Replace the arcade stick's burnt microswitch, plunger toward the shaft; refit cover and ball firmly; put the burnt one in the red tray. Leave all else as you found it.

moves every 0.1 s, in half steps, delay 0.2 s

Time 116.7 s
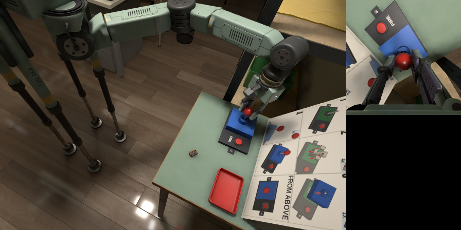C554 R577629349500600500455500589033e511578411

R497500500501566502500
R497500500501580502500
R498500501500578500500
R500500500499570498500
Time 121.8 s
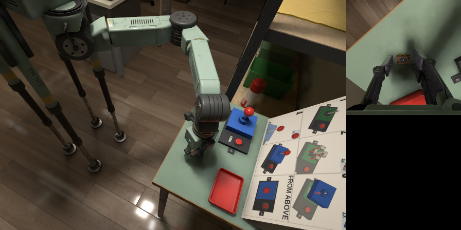C554 R528650318500600500588500547044e513589408

hold
hold
hold
hold
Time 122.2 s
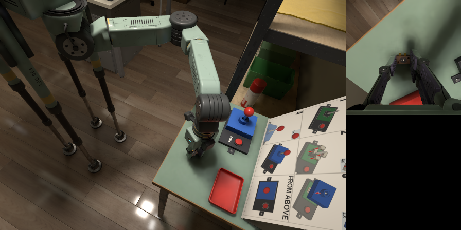C554 R528650318500600500588500547028e513589408

hold
R500492500
R500484500
R500472500
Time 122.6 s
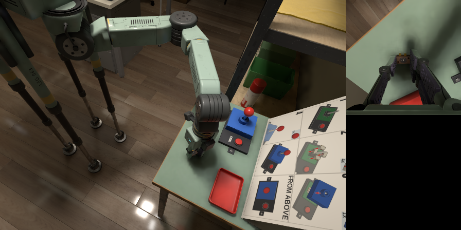C554 R528650318500600500588500547027e513589408

R500468500
R500478500
hold
R500500500
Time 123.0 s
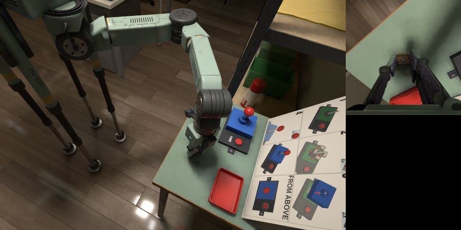C554 R528645318500600500588500547027e513587408

hold
R502496496
R514484482500492500500
R529474465502482499500
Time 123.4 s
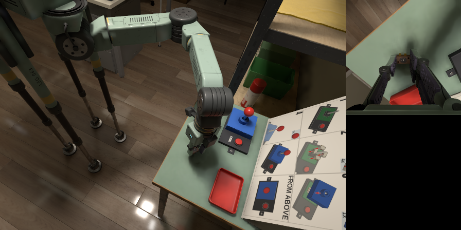C554 R527644318500600500588500547027e513586407

R544472446502472499500
R553478431500466500500
R557486426500462500500
R558494428499462498500
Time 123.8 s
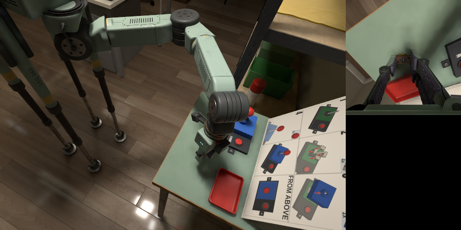C554 R534639309500600500580500560027e514584399

R559498426499462498500
R559504426499462498500
R548516438500470497500
R536522455499478496500
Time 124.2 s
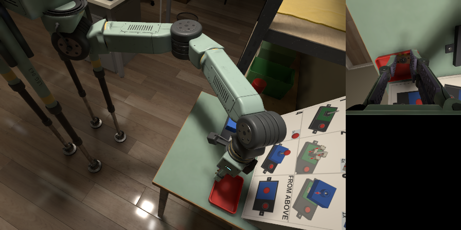C554 R546638294498600500561501579027e514583380

R520516477
R508506494499496498500
hold
R500502500
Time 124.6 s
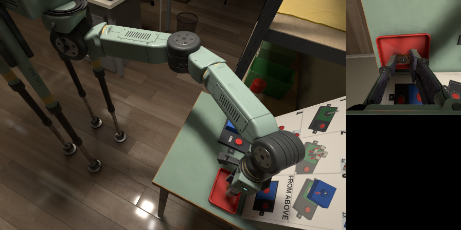C554 R553641286500600500550500587027e512584366

hold
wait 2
R500500497
hold
hold
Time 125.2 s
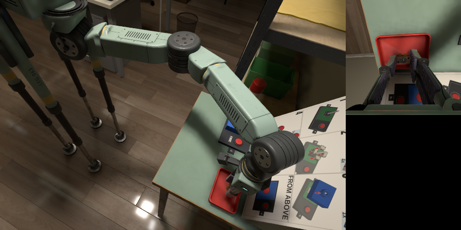C554 R553641286500600500550500587027e512585366

hold
R495516504
R492530503
R494534502
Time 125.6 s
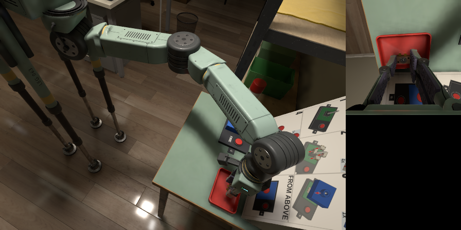C554 R553641286500600500550500587027e512585366

R497528502
R498522501
R500516500
hold
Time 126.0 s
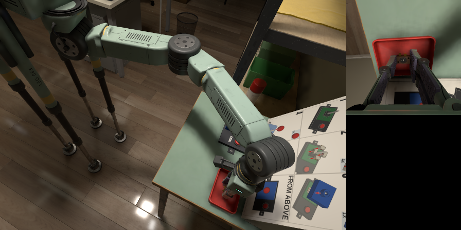C554 R551647286500600500550500587027e512588367

hold
R500502500500500500515
hold
hold
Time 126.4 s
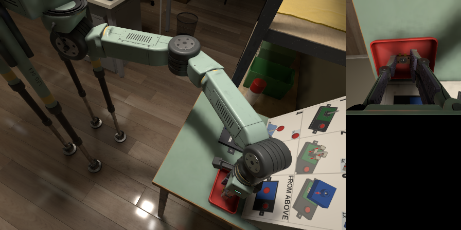C554 R551649286500600500550500587027e512588368

hold
hold
hold
R500496500
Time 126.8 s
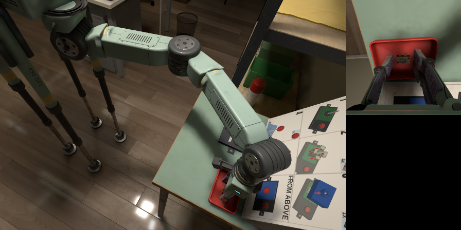C554 R551650286500600500550500587042e512589368

R500480500
R498458501
R491442505
R479434509
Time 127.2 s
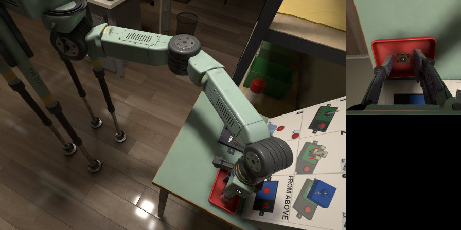C554 R551647286500600500550500587042e512588368

R467428516
R460428521
R465442520
R471460515
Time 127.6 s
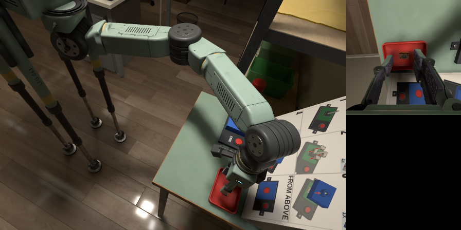C554 R546633289500600500550500587042e512581371

R483482508
hold
hold
hold
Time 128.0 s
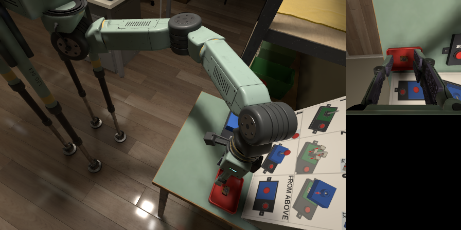C554 R541626291500600500550500587042e513576376

hold
hold
hold
hold
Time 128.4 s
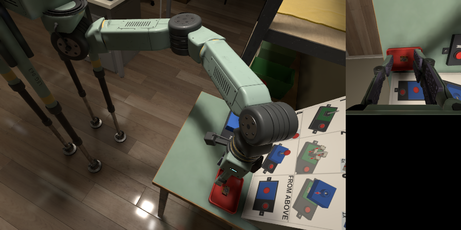C554 R541626291500600500550500587042e513576376

hold
hold
hold
hold
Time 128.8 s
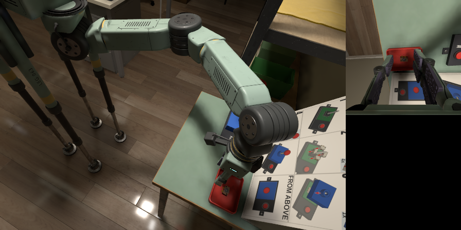C554 R541626291500600500550500587042e512576376

done
